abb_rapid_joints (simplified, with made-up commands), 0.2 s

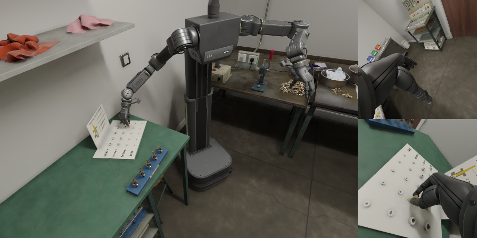R joints -53 10 60 81 85 -38 -50, -17 -596 42, 0 0 -100, 76 -65 0, 0, tips 12 29 105, 14 45 106, 5 37 62, -9 34 55, -18 33 50. L joints 80 60 -87 118 50 -69 64, 523 221 316, 0 0 -100, -100 0 0, 81, tips 13 10 103, 18 -89 104, 3 -90 105, -11 -90 102, -24 -88 86. Torso joints 929. Base. Camera 1047 -675 880, -71 30 -64, 44 90 -6
T_ROB_R: MoveAbsJ [-53.3,9.8,60.1,81.5,84.5,-37.6,-50.5], v10, fine, tool0;
T_ROB_R: g_MoveTo 0.0;
T_ROB_R: Set_thumb [12.4,28.9,104.6];
T_ROB_R: Set_index [13.9,45.4,105.8];
T_ROB_R: Set_middle [4.8,36.7,62.1];
T_ROB_R: Set_ring [-8.7,33.8,55.2];
T_ROB_R: Set_little [-17.7,32.8,49.5];
T_ROB_L: MoveAbsJ [80.0,60.4,-86.8,117.7,50.3,-68.8,64.3], v10, fine, tool0;
T_ROB_L: g_MoveTo 80.6;
T_ROB_L: Set_thumb [12.6,10.3,103.3];
T_ROB_L: Set_index [17.7,-89.0,104.3];
T_ROB_L: Set_middle [3.3,-89.5,105.3];
T_ROB_L: Set_ring [-10.5,-90.1,102.1];
T_ROB_L: Set_little [-23.7,-87.9,85.7];
Set_torso [928.5];
Set_base [0.0,0.0,0.0];

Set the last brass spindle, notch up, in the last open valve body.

T_ROB_R: g_MoveTo 0.3;
T_ROB_R: Set_thumb [13.4,36.9,102.6];
T_ROB_R: Set_index [14.9,39.4,103.8];
T_ROB_R: Set_middle [5.7,36.6,59.4];
T_ROB_R: Set_ring [-8.7,33.8,52.2];
T_ROB_R: Set_little [-17.6,32.8,47.7];
Set_base [0.1,0.1,0.0];
